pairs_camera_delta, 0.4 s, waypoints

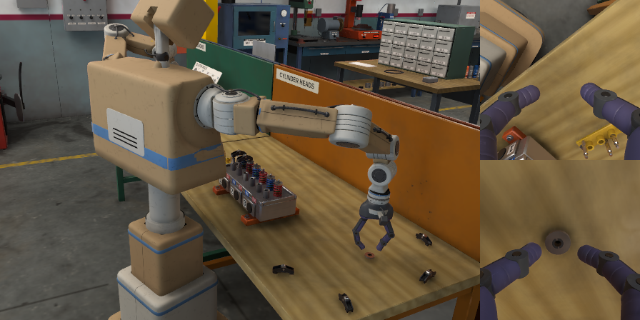R 385 251 1309, -3 93 36, -100 -6 7, 33, tips 0 -25 146, 0 24 147. L -283 -131 1800, -3 93 37, 16 -36 92, 37, tips 0 27 146, 0 -26 146. Base. Camera 750, 3 -93 -37

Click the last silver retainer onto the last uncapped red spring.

R: position x=+1 y=+14 z=+11 rotation rx=+0.0 ry=+0.0 rz=-0.1 grip=-6 thumb thumb_x=+0 thumb_y=+5 thumb_z=-1 index index_x=+0 index_y=-6 index_z=-1 | L: position x=+0 y=+0 z=+0 grip=+1 thumb thumb_x=+0 thumb_y=+0 thumb_z=+0 index index_x=+0 index_y=+0 index_z=+0 | base forward=+0 left=+0 turn_left=+0.0
